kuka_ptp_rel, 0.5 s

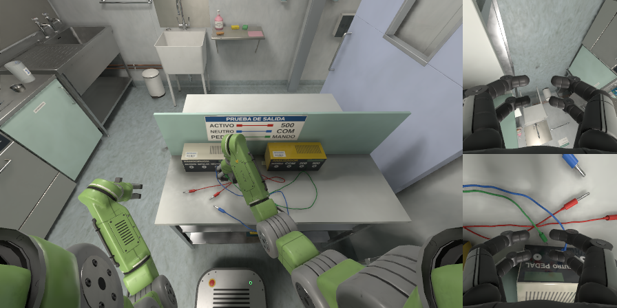R joints -24 11 27 70 134 129 59, 530 3 93, 9 5 -99, -15 99 4, 27, tips 18 -22 131, 18 22 131, -18 22 131, -18 -22 131. L joints 34 -21 28 115 147 106 23, 428 429 159, 48 31 -82, -8 95 31, 30, tips 19 23 131, 18 -23 131, -18 -23 131, -18 23 131. Torso joints 847. Base. Head 0 52. Camera 107 1 807, 61 0 -79, 0 -100 0

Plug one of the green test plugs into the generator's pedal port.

R: PTP_REL {A1 2.78, A2 -10.24, A3 -2.08, A4 12.41, A5 13.46, A6 -17.79, A7 -7.44}
R: GRIP(23.6)
R: SET_thumb({thumb_x 0.0, thumb_y 2.7, thumb_z -0.6})
R: SET_index({index_x 0.0, index_y -1.1, index_z -0.4})
R: SET_middle({middle_x 0.0, middle_y -1.5, middle_z -0.6})
R: SET_ring({ring_x 0.0, ring_y 1.1, ring_z -1.0})
L: PTP_REL {A1 0.04, A2 -0.04, A3 0.01, A4 0.05, A5 0.03, A6 0.00, A7 -0.03}
